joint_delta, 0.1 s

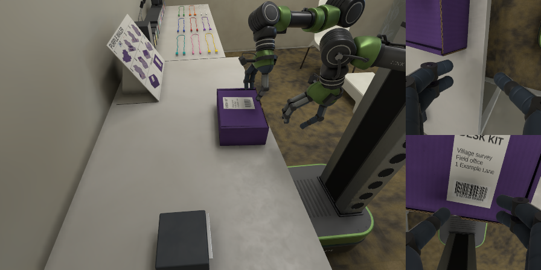R joints -18 -1 101 36 -87 96, 458 -36 130, 15 -1 -99, 19 -98 4, 59, tips 0 -39 146, 12 37 147, -12 37 147. L joints -20 -20 116 3 -108 16, 363 128 113, 47 -5 -88, -88 8 -47, 52, tips 0 35 146, 12 -34 147, -12 -33 147. Torso joints 818. Base. Camera 683 651 571, -3 -73 -68, -100 8 -3

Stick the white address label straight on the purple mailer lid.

R535423604494494459511t500495500i500505500m500506500 L499500500500500501518t500509500i500491500m500491500 B500500500
